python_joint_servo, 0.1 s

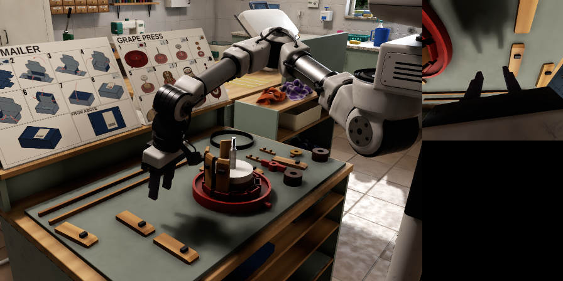R joints 25 108 -96 120 -89 76 83, 632 240 968, 21 2 -98, -21 98 -3, 44. Torso joints 676. Base. Camera 32 765 1412, 60 -71 -37, -76 -65 2
arm.servo_j([0.444, 1.892, -1.674, 2.096, -1.554, 1.323, 1.450])
arm.gripper.move(0.044)
torso.move(0.676)
base.move(0.000, 0.000, 0.000)

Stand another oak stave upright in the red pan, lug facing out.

arm.servo_j([0.292, 1.875, -1.752, 2.189, -1.905, 1.392, 1.877])
